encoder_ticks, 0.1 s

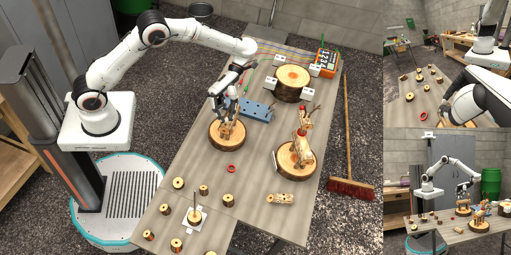R joints -17 44 78 -74 127 156, 595 -15 1040, 17 -60 -78, -96 -26 0, 5, tips 22 47 176, 22 82 178, 9 64 89, -14 61 80, -31 59 73. Torso joints 595. Base. Camera 446 -801 2026, 0 60 -80, 100 -1 0
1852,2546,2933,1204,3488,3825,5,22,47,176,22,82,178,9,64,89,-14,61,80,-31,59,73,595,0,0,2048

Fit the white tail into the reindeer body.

1853,2549,2935,1212,3477,3835,0,22,56,174,24,73,175,9,64,89,-14,60,79,-30,59,73,595,0,0,2048
